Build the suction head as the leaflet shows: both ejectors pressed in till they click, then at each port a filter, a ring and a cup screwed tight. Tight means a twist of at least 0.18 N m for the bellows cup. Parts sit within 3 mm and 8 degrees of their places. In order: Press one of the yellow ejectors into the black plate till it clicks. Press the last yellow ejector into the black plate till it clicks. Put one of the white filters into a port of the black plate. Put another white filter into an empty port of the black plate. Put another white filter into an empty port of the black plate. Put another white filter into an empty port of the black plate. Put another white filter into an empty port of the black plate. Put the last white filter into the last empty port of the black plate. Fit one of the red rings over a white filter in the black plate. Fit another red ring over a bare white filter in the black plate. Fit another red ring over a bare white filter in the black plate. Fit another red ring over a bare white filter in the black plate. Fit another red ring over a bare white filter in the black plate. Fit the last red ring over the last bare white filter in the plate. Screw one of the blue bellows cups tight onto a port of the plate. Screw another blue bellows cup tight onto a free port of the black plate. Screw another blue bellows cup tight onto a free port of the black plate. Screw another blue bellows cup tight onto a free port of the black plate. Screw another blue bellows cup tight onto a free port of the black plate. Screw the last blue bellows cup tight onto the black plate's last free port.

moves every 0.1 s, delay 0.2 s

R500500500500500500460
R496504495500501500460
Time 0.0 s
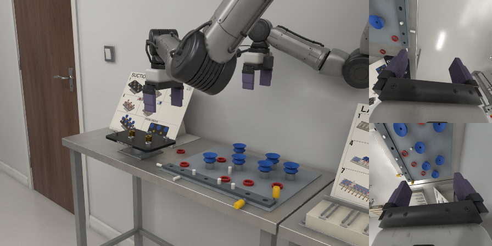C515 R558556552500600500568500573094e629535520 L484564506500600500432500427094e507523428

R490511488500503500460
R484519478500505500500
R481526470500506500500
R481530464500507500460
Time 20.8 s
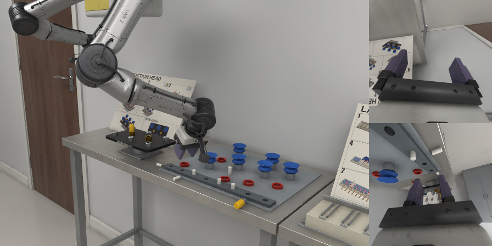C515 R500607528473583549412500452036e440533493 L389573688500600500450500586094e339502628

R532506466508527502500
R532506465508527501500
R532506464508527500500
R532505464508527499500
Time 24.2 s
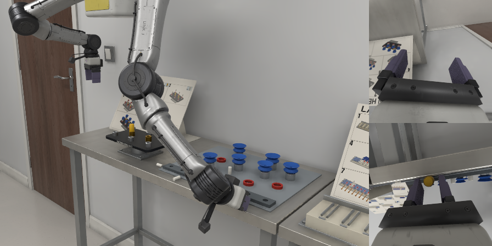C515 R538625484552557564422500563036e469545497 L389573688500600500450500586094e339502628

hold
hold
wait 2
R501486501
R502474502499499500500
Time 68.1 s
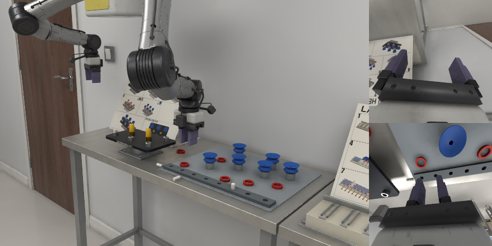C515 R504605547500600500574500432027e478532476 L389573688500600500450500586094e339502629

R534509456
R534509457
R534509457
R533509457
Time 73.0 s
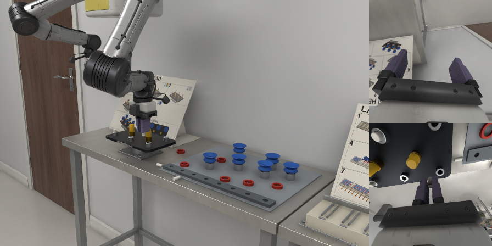C515 R459600574500600500574500432010e446537495 L389573688500600500450500586094e339502628

R485511513
R495511505
R499507501
R500503500e505502500
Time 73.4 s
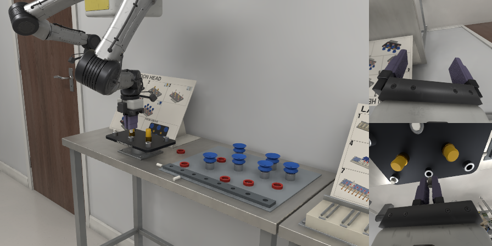C515 R448602584500600500574500432010e439538505 L389573688500600500450500586094e339502628

hold
hold
hold
hold
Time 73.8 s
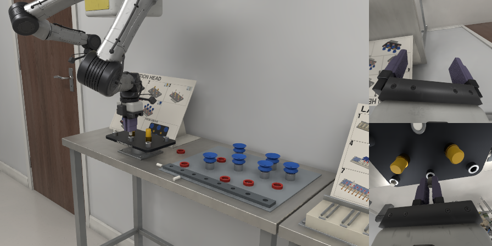C515 R448604585500600500574500432010e440539505 L389573688500600500450500586094e339502628

R500502500
R500505500
R500506501
R500506501
R500506500
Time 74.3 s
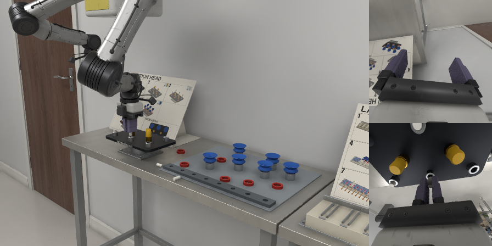C515 R448605585500600500574500432010e440539505 L389573688500600500450500586094e339502628

R500506499
R500505500
R500506500
R500506500500500500517
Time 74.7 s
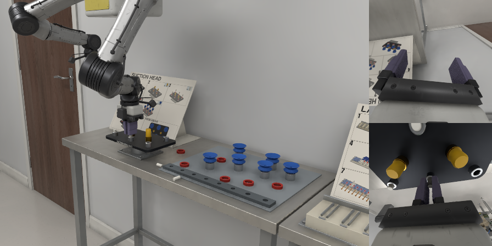C515 R448607585500600500574500432010e441540506 L389573688500600500450500586094e339502628

R500504500
hold
hold
hold
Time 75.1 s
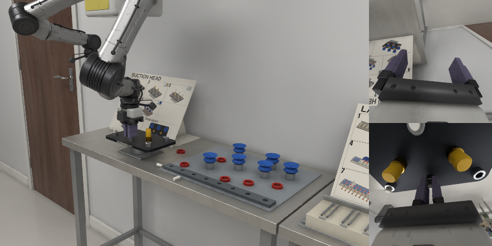C515 R448609585500600500574500432010e441540506 L389573688500600500450500586094e339502628

hold
hold
hold
R502488498
R504477495499497501500
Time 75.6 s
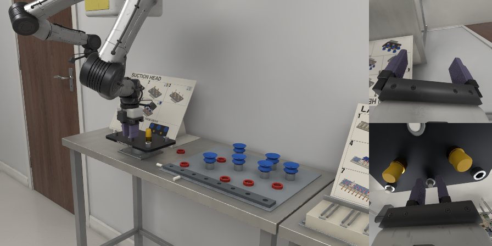C515 R448609585500600500574500432027e441540507 L389573688500600500450500586094e339502628

R507479488496485503500
R511490481492471505500
R516498476489463505500
R519502473487461504500
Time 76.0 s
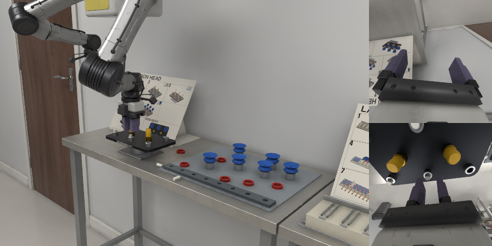C515 R449603582498600498579500439027e442540504 L389573688500600500450500586094e339502628

R519504472487461503500
R520505472487461501500
R521505472486461499500
R522504473487462497500
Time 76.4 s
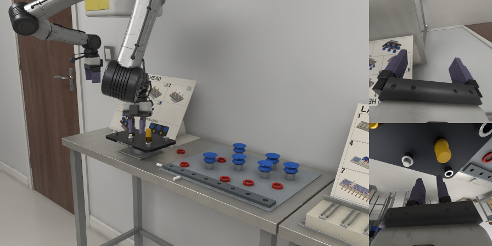C515 R456603571498598480599500490027e458544500 L389573688500600500450500586094e339502628

R522504474488462495500
R522504474488462493500e538500494
R523503475489462492500
R523503476491462491500
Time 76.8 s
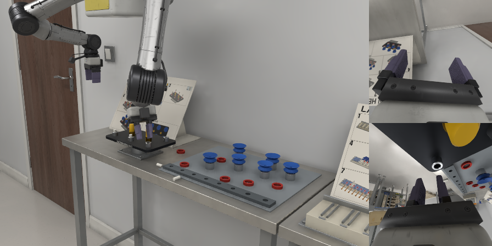C515 R465604560518592466589499545027e474546497 L389573688500600500450500586094e339502628

R522503476492462489500
R522504477494461488500
R522503479496461488500
R522503479497462488500
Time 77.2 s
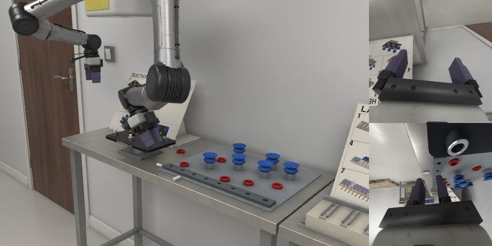C515 R474606549548583472551499586027e489544493 L389573688500600500450500586094e339502628

R521503480499462487500
R520503480501462487500
R519503480503462487500e531480487
R517503481505462488500e531480489
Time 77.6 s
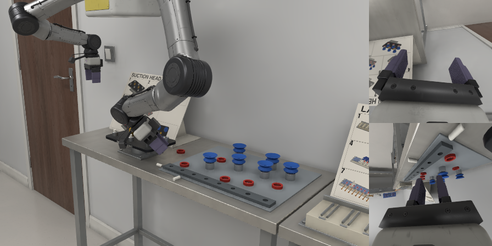C515 R483607540571571503496500600027e501538487 L389573688500600500450500586094e339502629

R515504483506463489500
R512505485506466491500
R509509489505477495500
R506513493503488498500
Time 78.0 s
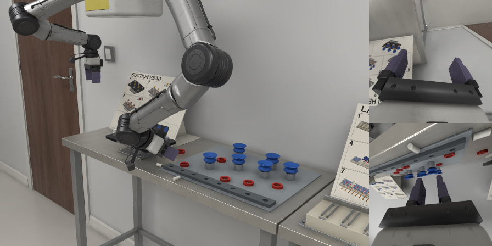C515 R490609532569556546444500583027e513530481 L389573688500600500450500586094e339502628

R502511498
R500507500
R500503500
hold
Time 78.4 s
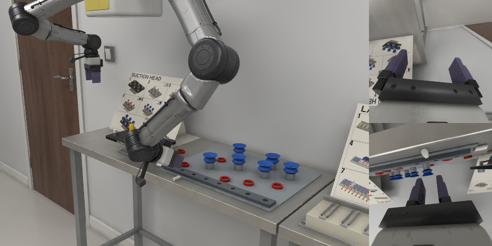C515 R493613529559550564426500568027e516528481 L389573688500600500450500586094e339502628

hold
R500510500500501500500
R500520500500503500500
R500523501
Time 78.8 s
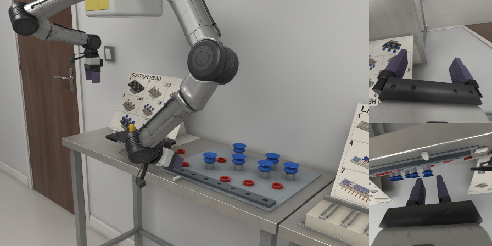C515 R493614529559550563427500568027e516528482 L389573688500600500450500586094e339502628

R500520500
R500515499
R500509499
hold
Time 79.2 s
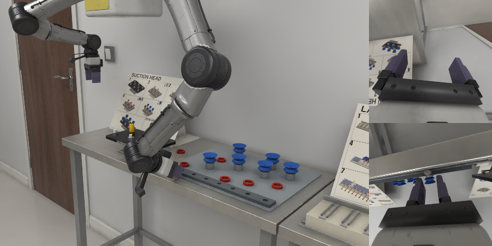C515 R493622529560550562428500570027e512533485 L389573688500600500450500586094e339502628

R500501500
R500500500500500500472
hold
hold
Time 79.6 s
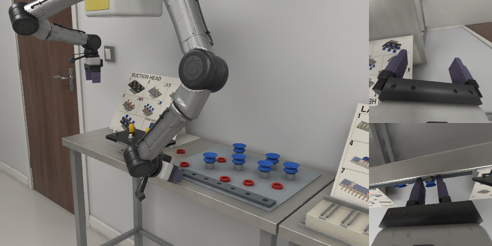C515 R493625528560550562429500570027e510535487 L389573688500600500450500586094e339502628

hold
hold
hold
hold
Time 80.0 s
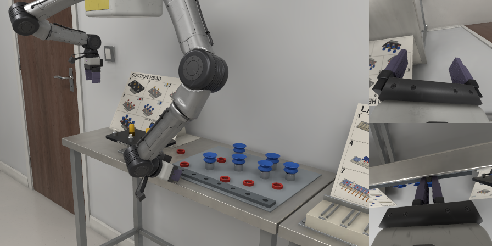C515 R493624528560550562429500570011e510535487 L389573688500600500450500586094e339502628

hold
R501487502e509494497
R502475504499500500500e516487492
R505477507494500504500
R506486510490500509500
R508492514488500512500
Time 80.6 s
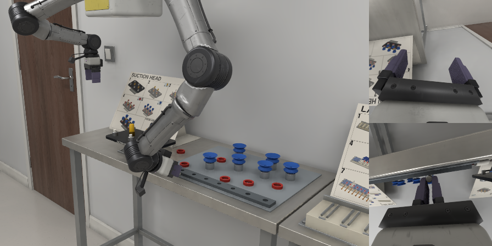C515 R493619529560551562429500570010e514532485 L389573688500600500450500586094e339502628

R509495516487500513500
R509497517486500513500
R509498517486500513500
R509498517487500513500
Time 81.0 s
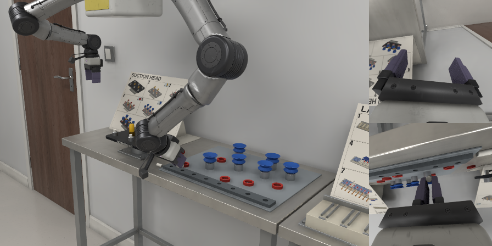C515 R496615534551569551429500570010e523525482 L389573688500600500450500586094e339502628

R509497516487500513500
R508497517486500513500e523493515
R508497516486500513500
R508496517486500513500
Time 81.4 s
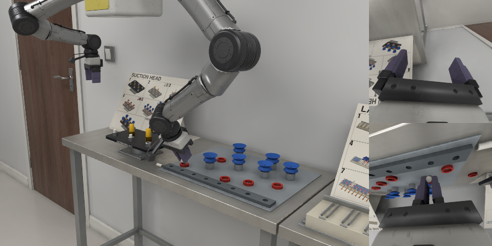C515 R500614541536586536429500570010e530521484 L389573688500600500450500586094e339502628

R508496516486500514500
R508496516486500514500
R509496516486500513500
R508496516486500513500
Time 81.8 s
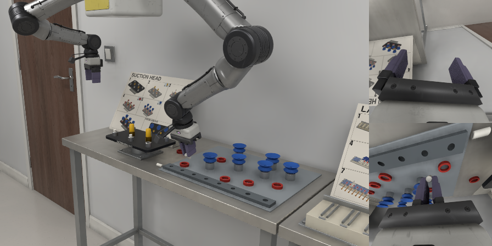C515 R504612548518597518429500570010e540519492 L389573688500600500450500586094e339502628

R508496515485501513500
R508496515485501513500
R508496515486500513500
R507497514486500513500
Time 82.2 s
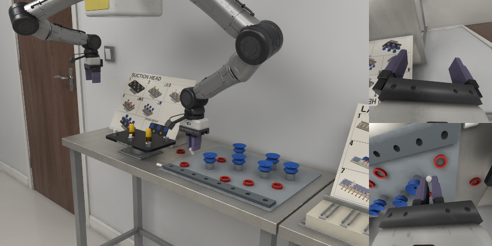C515 R508611555499600498429500570010e549517504 L389573688500600500450500586094e339502628

R506499512486500513500
R505501511486500514500
R505504510487500513500
R506513512490501510500
